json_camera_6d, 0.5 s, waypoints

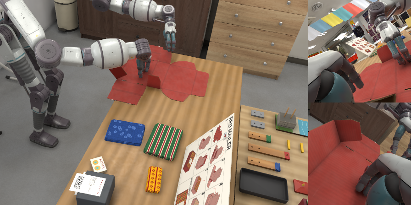R -66 -179 1739, -8 74 66, 28 -62 73, 44, tips 22 23 153, 30 88 154, 6 88 154. L 93 -334 1863, 1 98 18, -16 -18 97, 46, tips 22 -24 154, 30 -89 154, 6 -90 154. Base. Camera 1050, 8 -74 -66
{"right": {"position": [-0.066, -0.179, 1.739], "rotation": [-0.957, -0.243, 0.157, 0.278, -0.622, 0.732], "gripper": 0.044, "thumb": [0.022, 0.023, 0.153], "index": [0.030, 0.088, 0.154], "middle": [0.006, 0.088, 0.154]}, "left": {"position": [0.093, -0.334, 1.863], "rotation": [-0.987, 0.044, -0.158, -0.163, -0.179, 0.970], "gripper": 0.046, "thumb": [0.022, -0.024, 0.154], "index": [0.030, -0.089, 0.154], "middle": [0.006, -0.090, 0.154]}, "base": [0.000, 0.000, 0.000]}

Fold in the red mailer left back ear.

{"right": {"position": [-0.070, -0.159, 1.755], "rotation": [-0.958, -0.242, 0.156, 0.277, -0.628, 0.727], "gripper": 0.028, "thumb": [0.022, 0.034, 0.152], "index": [0.030, 0.084, 0.154], "middle": [0.006, 0.087, 0.154]}, "left": {"position": [0.081, -0.299, 1.832], "rotation": [-0.986, 0.041, -0.160, -0.164, -0.141, 0.976], "gripper": 0.044, "thumb": [0.021, -0.025, 0.153], "index": [0.030, -0.089, 0.154], "middle": [0.006, -0.090, 0.154]}, "base": [0.000, 0.000, 0.000]}
